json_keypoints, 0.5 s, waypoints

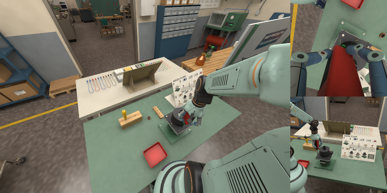R 240 -136 303, 0 -1 -100, 99 11 0, 36, tips 0 -23 143, 26 10 145, -25 13 145. Base. Camera 45 185 790, 66 -22 -72, -31 -95 0
{"arm": {"points": [240.1, -134.7, 422.8, 212.3, -139.4, 302.8, 268.0, -133.1, 302.8], "thumb": [0.0, -22.6, 143.1], "index": [25.8, 10.0, 144.8], "middle": [-24.7, 12.7, 145.1]}, "base": [0.0, 0.0, 0.000]}

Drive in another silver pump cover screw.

{"arm": {"points": [243.2, -121.0, 419.9, 222.8, -123.9, 299.9, 263.9, -119.4, 299.9], "thumb": [0.0, 10.5, 120.4], "index": [-21.2, -12.3, 103.9], "middle": [21.4, -12.5, 104.0]}}
